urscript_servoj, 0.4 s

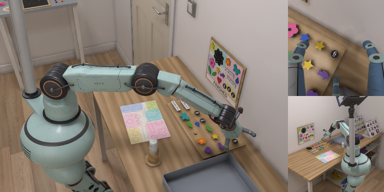R joints 50 72 43 39 47 35, 557 -531 866, 52 2 -86, -26 -95 -17, 142, tips 0 -82 147, 71 41 147, -71 41 147. Torso joints 308. Base. Camera -396 -1043 1968, 48 59 -65, 77 -63 -1
servoj([0.8756, 1.2552, 0.7581, 0.6881, 0.8257, 0.6084])
rq_move(0)
set_thumb([0.000, -0.082, 0.147])
set_index([0.071, 0.041, 0.147])
set_middle([-0.071, 0.041, 0.147])
set_torso([0.308])
set_base([0.000, 0.000, 0.0000])

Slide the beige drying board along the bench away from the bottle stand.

servoj([0.8702, 1.3002, 0.7106, 0.6860, 0.8240, 0.6160])
